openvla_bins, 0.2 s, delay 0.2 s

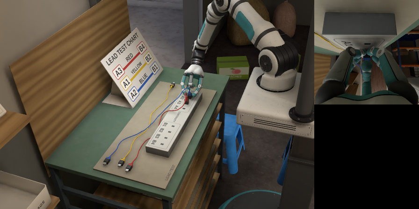R 171 -57 1856, -22 97 -15, 29 -8 -95, 23, tips 0 -14 146, 14 -5 147, 14 19 150, 13 -17 93, -22 -7 149. Base. Camera 1122, -8 -81 -58

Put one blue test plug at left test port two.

128 128 128 128 128 128 34 128 128 128 128 128 128 128 127 128 128 128 128 129 128 128 128 128 128
